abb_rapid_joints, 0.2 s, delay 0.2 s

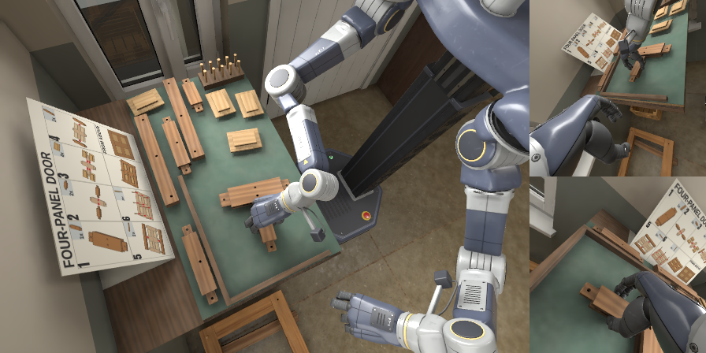R joints -13 62 -72 66 21 -89 83, 525 118 36, 0 0 -100, 99 -17 0, 32, tips 15 22 124, 24 69 125, 6 70 125, -10 43 56, -22 42 51. L joints 75 54 -48 91 77 -99 -45, 441 387 143, 0 0 -100, -71 71 0, 46, tips 15 -16 124, 24 -77 125, 6 -77 125, -10 -40 66, -22 -39 60. Torso joints 541. Base. Camera 662 259 825, -23 -32 -92, -90 42 8
T_ROB_R: MoveAbsJ [-12.7,62.3,-72.4,66.3,20.9,-88.6,82.5], vmax, fine, tool0;
T_ROB_R: g_MoveTo 32.4;
T_ROB_R: Set_thumb [14.6,22.2,124.2];
T_ROB_R: Set_index [24.0,69.3,125.3];
T_ROB_R: Set_middle [6.4,70.0,124.7];
T_ROB_R: Set_ring [-10.1,43.2,55.8];
T_ROB_R: Set_little [-22.0,42.0,51.1];
T_ROB_L: MoveAbsJ [74.6,54.0,-47.9,90.9,76.5,-99.5,-45.3], vmax, fine, tool0;
T_ROB_L: g_MoveTo 46.1;
T_ROB_L: Set_thumb [14.8,-16.1,124.1];
T_ROB_L: Set_index [23.6,-77.2,125.2];
T_ROB_L: Set_middle [6.2,-77.2,125.3];
T_ROB_L: Set_ring [-9.8,-40.1,66.4];
T_ROB_L: Set_little [-21.6,-38.9,60.0];
Set_torso [541.3];
Set_base [0.0,0.0,0.0];

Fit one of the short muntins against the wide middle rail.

T_ROB_R: MoveAbsJ [-13.9,62.7,-71.7,64.9,20.9,-89.5,83.7], vmax, fine, tool0;
T_ROB_R: g_MoveTo 17.7;
T_ROB_R: Set_thumb [17.0,41.5,119.6];
T_ROB_R: Set_index [22.6,58.2,122.5];
T_ROB_R: Set_middle [5.9,61.3,121.8];
T_ROB_R: Set_ring [-10.2,43.5,55.6];
T_ROB_R: Set_little [-21.6,42.0,51.3];
T_ROB_L: g_MoveTo 46.4;
T_ROB_L: Set_thumb [15.0,-15.8,124.0];
T_ROB_L: Set_index [23.4,-77.6,125.1];
T_ROB_L: Set_middle [6.2,-76.9,125.1];
T_ROB_L: Set_ring [-9.9,-40.1,66.5];
T_ROB_L: Set_little [-21.4,-39.0,60.1];
